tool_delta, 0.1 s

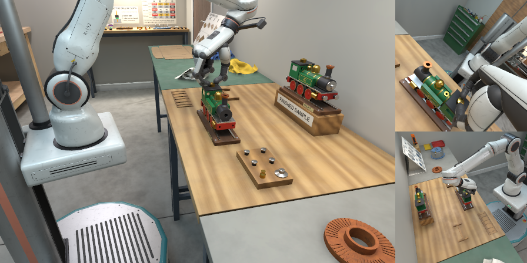R 50 285 847, 1 100 -1, -89 0 -46, 5, tips 24 47 154, 25 84 157, 9 64 89, -15 61 80, -31 60 72. Base. Camera 1260, 0 48 88, 100 -1 0

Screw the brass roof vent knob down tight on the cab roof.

R499498503499498548495t501507498i501491496m500500500r500500500l501500500 B500500500
